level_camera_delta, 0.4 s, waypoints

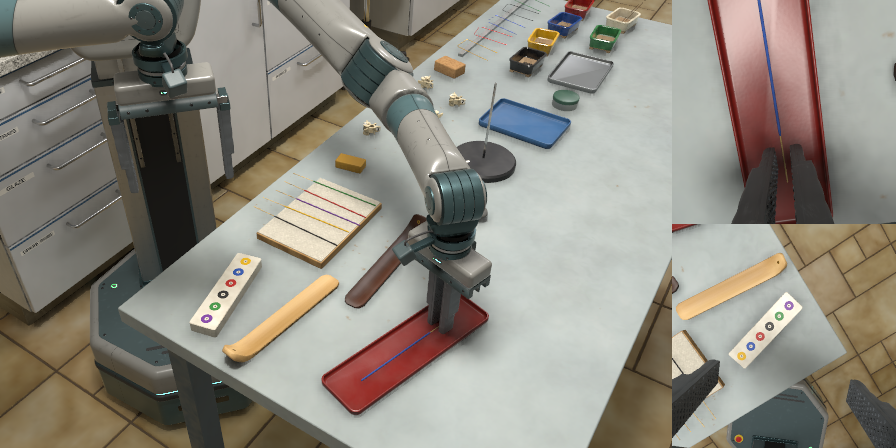R -230 604 829, 0 100 0, -97 0 -26, 128. L 169 845 757, 2 100 2, -64 0 77, 14. Camera 863, 0 65 76, 100 0 0

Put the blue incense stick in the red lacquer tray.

R500500500500500500500 L499458503500500501524
